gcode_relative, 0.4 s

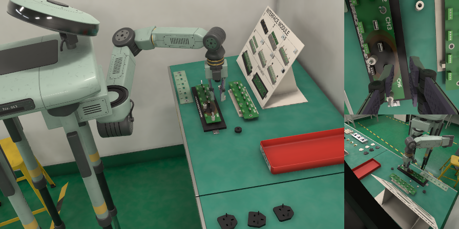R 638 118 90, 0 1 -100, 96 -28 0, 22. Base. Camera 253 -1074 939, 13 79 -59, 96 -24 -11

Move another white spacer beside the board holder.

G91 G1 X-39.1 Y-59.1 Z-9.7 A-0.1 B-0.1 C-5.0 S22.3
